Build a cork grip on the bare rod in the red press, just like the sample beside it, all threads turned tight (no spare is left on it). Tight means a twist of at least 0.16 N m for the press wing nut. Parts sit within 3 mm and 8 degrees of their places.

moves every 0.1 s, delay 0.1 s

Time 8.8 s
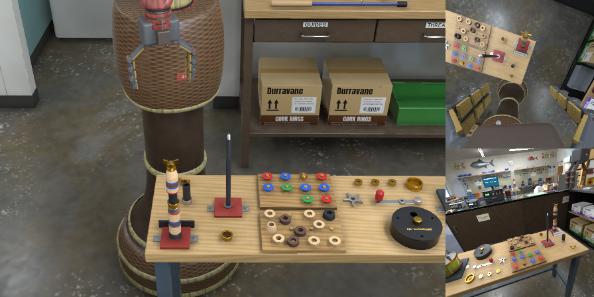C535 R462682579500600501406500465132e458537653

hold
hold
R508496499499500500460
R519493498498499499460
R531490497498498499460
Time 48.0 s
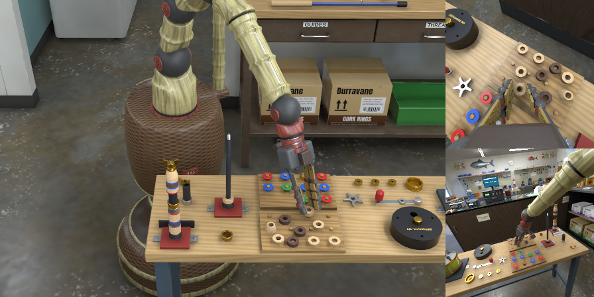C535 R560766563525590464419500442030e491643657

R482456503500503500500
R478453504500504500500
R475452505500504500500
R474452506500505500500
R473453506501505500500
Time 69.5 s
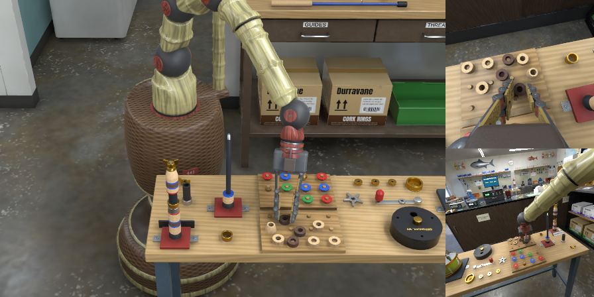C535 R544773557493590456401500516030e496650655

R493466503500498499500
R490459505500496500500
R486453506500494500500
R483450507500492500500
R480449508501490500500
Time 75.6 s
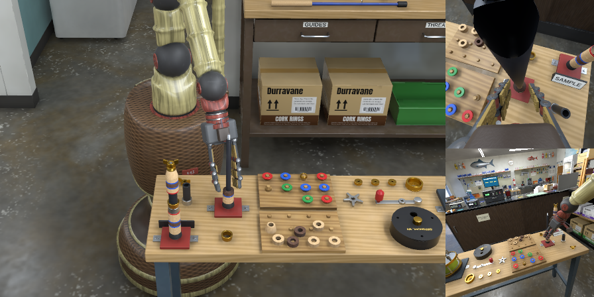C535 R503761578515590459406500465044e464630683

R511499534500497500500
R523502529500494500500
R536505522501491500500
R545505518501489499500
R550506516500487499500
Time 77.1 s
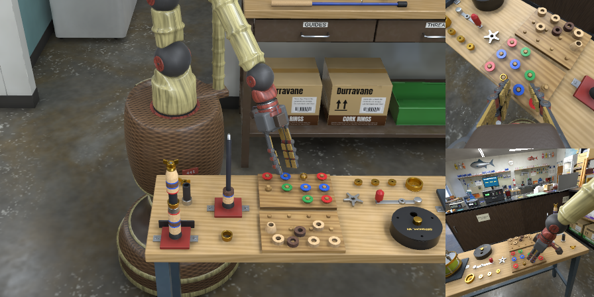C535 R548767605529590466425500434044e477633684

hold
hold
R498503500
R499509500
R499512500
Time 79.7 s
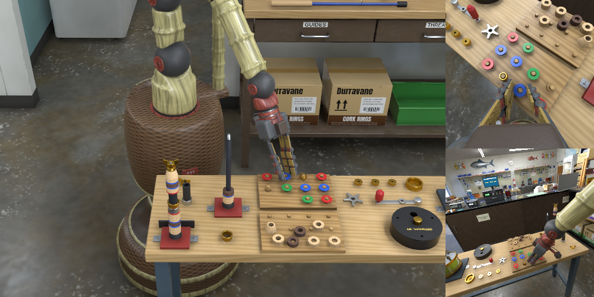C535 R549774604529590467425500434030e480635680

R496479499
R492467495500501499500
R488460493500503499500
R484455490500505500500
R480452486500506501500
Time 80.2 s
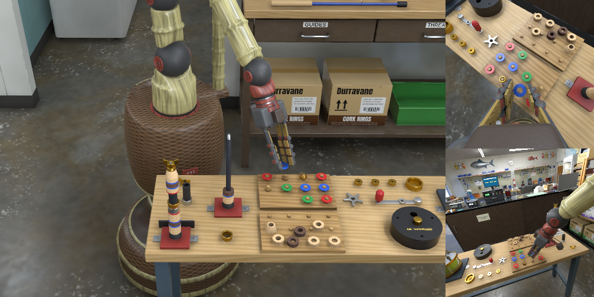C535 R544757601528589465422500437030e471630688

R477452484500507501500
R476452484500508500500
R475452483500508500500
R473453483500508500500
R472455482500509501500
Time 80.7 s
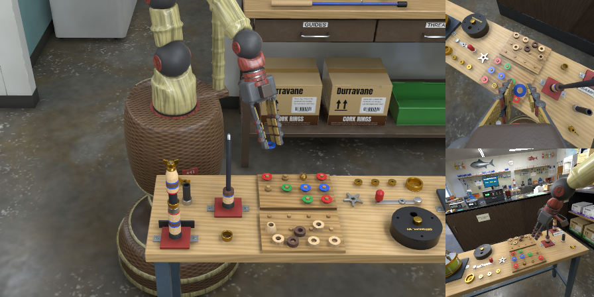C535 R531732593524590463415501448030e462625697

R471455481499509501500
R470457480499508501500
R468460478500508500500
R467467478500507500500
R468474479500506500500
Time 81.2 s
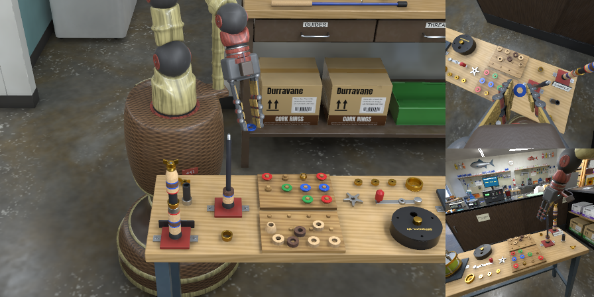C535 R516712581518590460408501460030e459623700

R473483482499504501500
R478490486499503501500
R484496490
R488499493
R492500496
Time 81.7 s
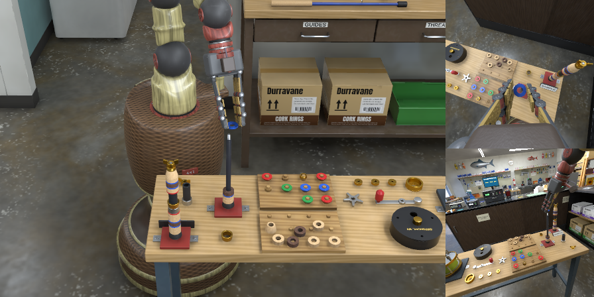C535 R506707574516590459407500465030e459622698

R495499498
R497499499
hold
hold
hold
R499504501
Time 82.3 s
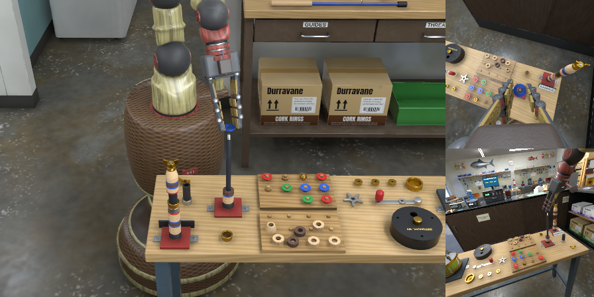C535 R505708573516590459406500465030e459622698

R499510501
R498515501
R498515501
R499513501
R499509500
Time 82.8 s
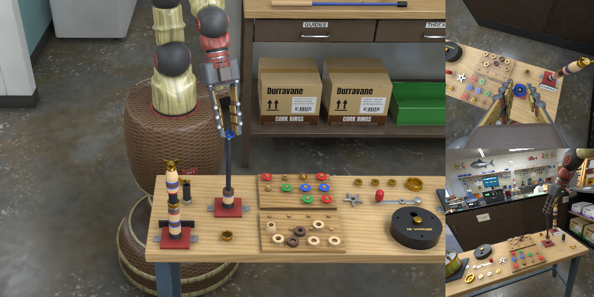C535 R504715573516590459406500465030e459623696

R499509501
R499511501
R499516501
R499520501
R499526501
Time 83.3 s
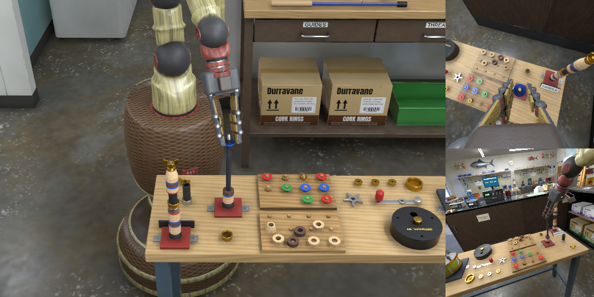C535 R505722573516590458406500465030e460624694

R499530501
R499532501
R499532501
R499532500
R499533501
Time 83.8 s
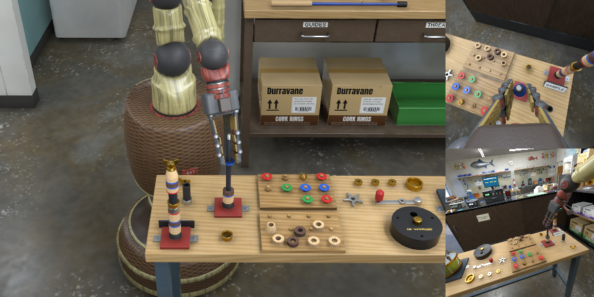C535 R505739573516590459406500465030e463627687

R499532501
R499530501
R499525500
R499520501
R499515501
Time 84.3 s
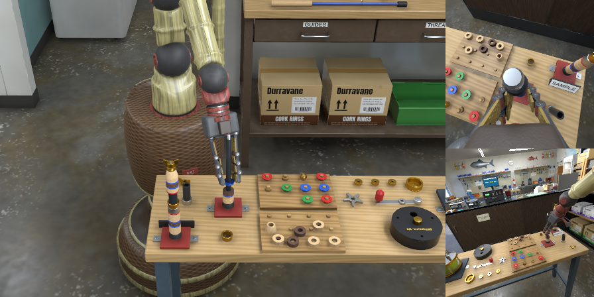C535 R505756573516590459407500465030e465630679

R499510501
R499504500
hold
hold
R499499501500500500513
hold
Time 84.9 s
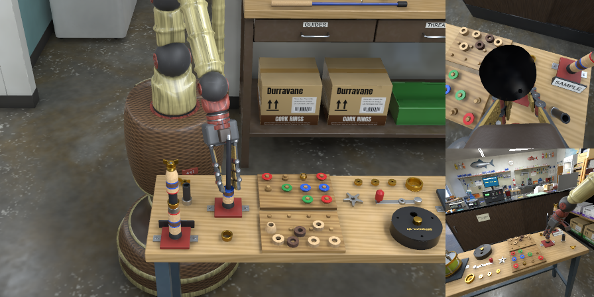C535 R505760573516590459406500465030e466631678

hold
hold
hold
hold
hold
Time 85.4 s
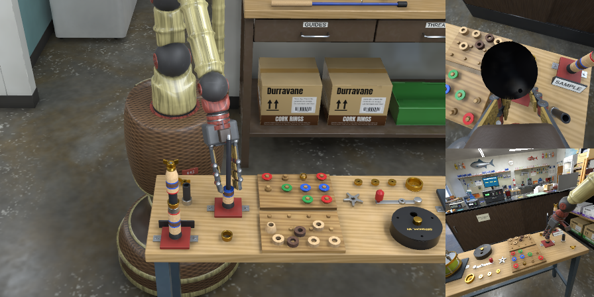C535 R505760573515590459406500465043e466631678

hold
R497498505
R495497513
R495495521
R498494528
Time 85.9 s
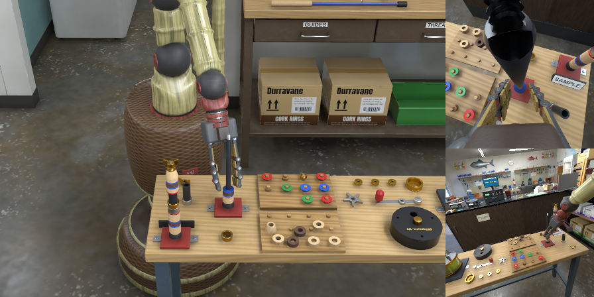C535 R503760578516590458406500465043e465630682

R506494526
R516494518
R527495505501498500500
R535496493501497500500
R539498484500497499500
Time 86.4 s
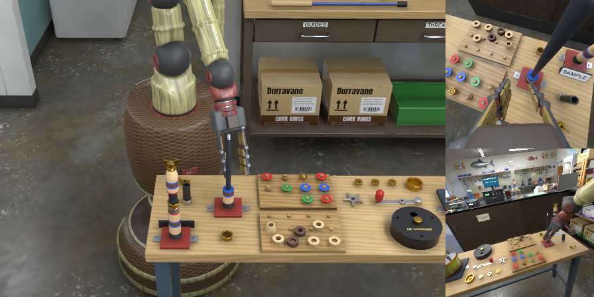C535 R514757584516590459407499463043e466629685

R541500477500496499500
R542502472500495499500
R542503469500495499500
R540504468500495499500
R539504467499494499500
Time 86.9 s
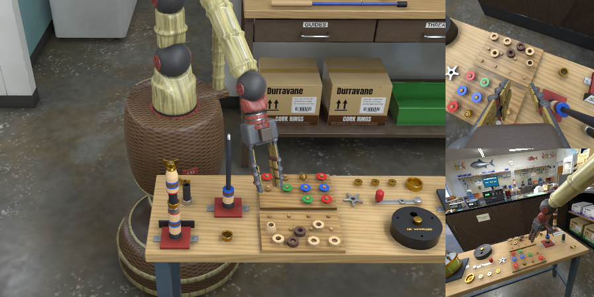C535 R537759569519590461411500455043e479636669

R539504467499494499500
R538505467499495499500
R538505465499495499500
R538506465499495499500
R536504466499495499500
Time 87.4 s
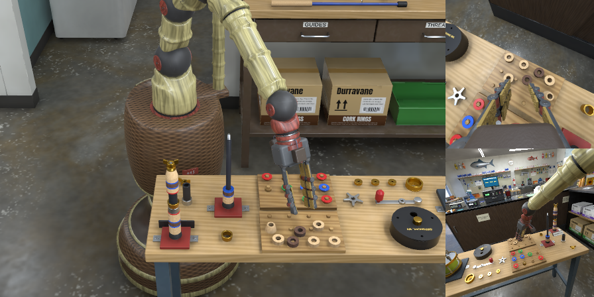C535 R559763551523590463415500447043e492647652

R532504470499496499500
R526503475499497499500
R520502480499498499500
R514500485499498499500
R510499490
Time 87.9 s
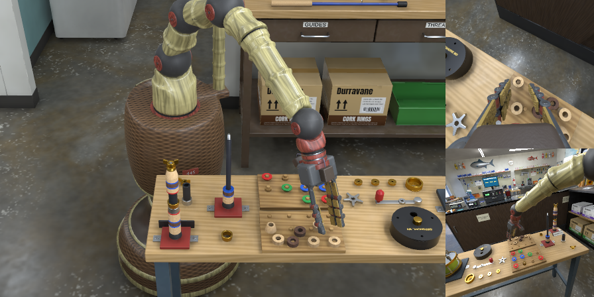C535 R573766538525590464418500442043e501658641

R506499494
R503500496
R501498497
R500498499
hold
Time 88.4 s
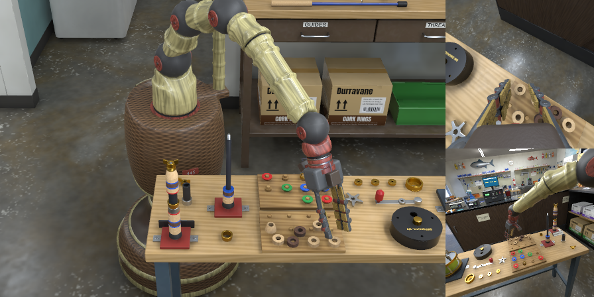C535 R576766536525590464418500442043e503660640

hold
R499504501
R499509500
R499513499
R499512499
R499508501
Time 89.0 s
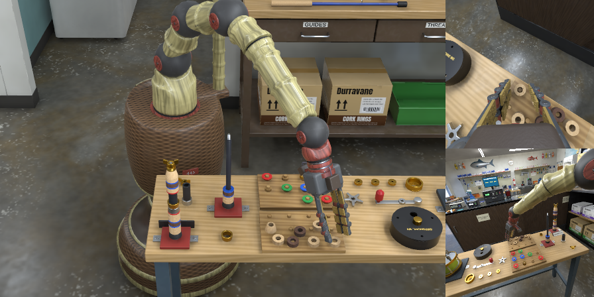C535 R576771535525590464418500442043e504663638

R499503501
hold
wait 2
R498498501500500500480
hold
R499498501
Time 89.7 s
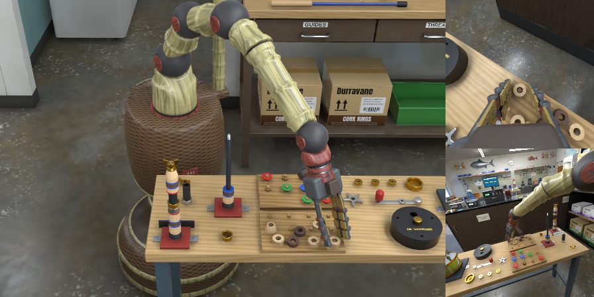C535 R576773535525590464418500442043e504663638

hold
hold
hold
hold
hold
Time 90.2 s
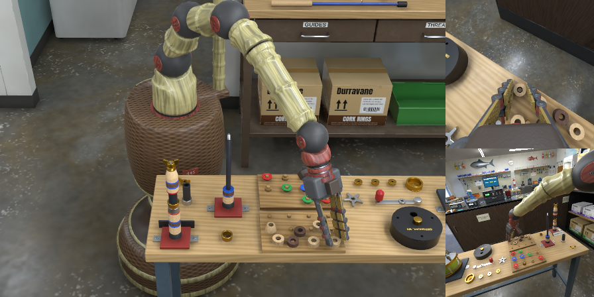C535 R576773535525590464418500442031e504663638

hold
hold
R499498501500500500490
hold
hold
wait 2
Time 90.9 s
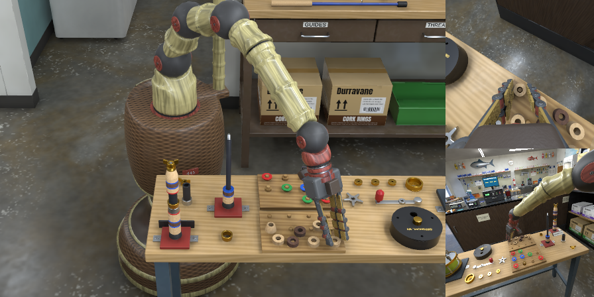C535 R576773536525590464418500442031e504663638

hold
hold
R497489501
R494480502
R488469504
